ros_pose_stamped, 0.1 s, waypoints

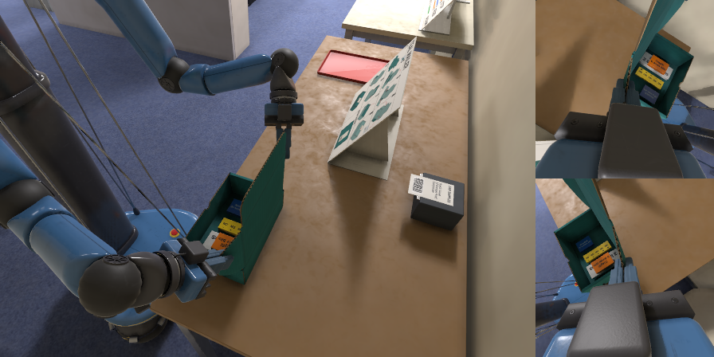R 609 -159 991, 28 68 -67, 92 -39 -1, 6. L 604 152 992, 31 -67 -67, -90 -43 1, 6. Base. Camera 804 -376 1547, -28 60 -75, 91 42 0
right_pose: {position: {x: 0.6091, y: -0.1595, z: 0.9913}, orientation: {x: -0.764, y: -0.503, z: -0.334, w: 0.227}}
right_gripper: {position: 0.0061}
left_pose: {position: {x: 0.6041, y: 0.1519, z: 0.9921}, orientation: {x: 0.773, y: -0.488, z: 0.339, w: 0.221}}
left_gripper: {position: 0.0063}
base: {forward: 0.0000, left: 0.0000, turn_left: 0.000}

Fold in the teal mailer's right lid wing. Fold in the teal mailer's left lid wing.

right_pose: {position: {x: 0.5961, y: -0.1510, z: 0.9901}, orientation: {x: -0.834, y: -0.377, z: -0.365, w: 0.170}}
right_gripper: {position: 0.0000}
left_pose: {position: {x: 0.5903, y: 0.1424, z: 0.9913}, orientation: {x: 0.842, y: -0.360, z: 0.368, w: 0.160}}
left_gripper: {position: 0.0009}
base: {forward: -0.0003, left: -0.0005, turn_left: 0.000}
